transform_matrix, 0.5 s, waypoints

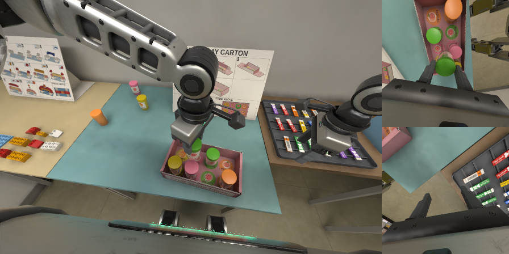R 339 -317 128, 0 0 -100, 90 -43 0, 73. L 301 19 170, 0 1 -100, -88 48 0, 46. Base. Head 6 52. Camera 115 8 483, 61 6 -79, 10 -99 0
right matrix: 0.428 0.904 0.002 0.339 0.904 -0.428 -0.001 -0.317 0.000 0.002 -1.000 0.128; gripper: 0.073
left matrix: -0.475 -0.880 0.002 0.301 -0.880 0.475 0.006 0.019 -0.007 0.001 -1.000 0.170; gripper: 0.046
base: 0.000 0.000 0.000
head: 0.103 0.909

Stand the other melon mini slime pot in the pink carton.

right matrix: 0.428 0.904 0.002 0.339 0.904 -0.428 0.000 -0.318 0.000 0.002 -1.000 0.127
left matrix: -0.629 -0.777 -0.002 0.257 -0.777 0.629 0.004 -0.038 -0.002 0.004 -1.000 0.170; gripper: 0.043
